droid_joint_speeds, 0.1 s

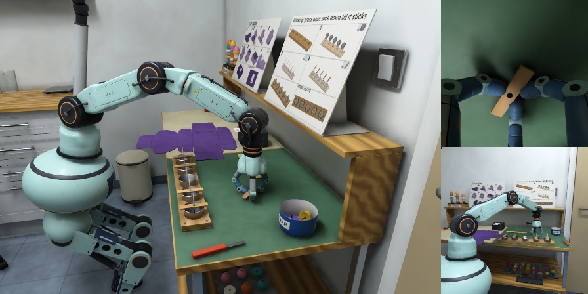R joints 35 53 52 7 66 6, 521 -386 -2, 0 0 -100, 72 -70 0, 17, tips 0 -20 131, 12 9 131, -12 9 131. Torso joints 152. Base. Camera 255 -1170 503, 19 91 -38, 98 -21 -1

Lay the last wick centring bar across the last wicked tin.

[0.01, -0.05, 0.01, 0.00, 0.04, 0.00, 0.99, 0.000, 0.000, 0.000, 0.000, 0.000, 0.000, 0.000, 0.000, 0.000, 0.000, 0.000, 0.000, 0.00]
